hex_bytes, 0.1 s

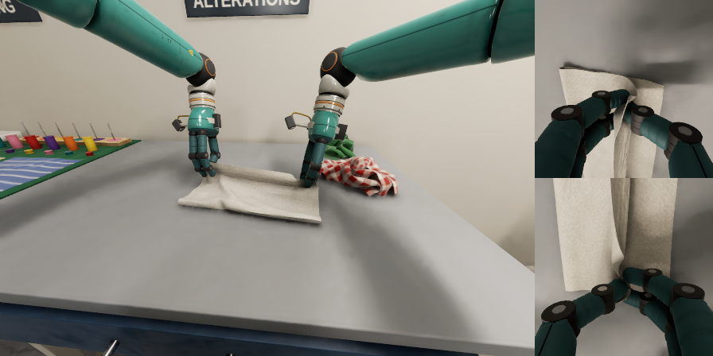R 92 196 344, -22 93 -31, 15 35 93, 0, tips 0 -5 142, 12 7 145, -12 4 145. L -146 196 399, 5 93 -37, 25 35 90, 0, tips 0 3 143, 12 -2 146, -12 -2 146. Base. Head 6 29. Camera 993, 0 48 88, 100 0 0

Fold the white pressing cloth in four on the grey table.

7F382B80C7EA7EA805FFF8008008008008008008008008007FE82E80C7CD8297F8FFF800800800800800800800800800800800800800800
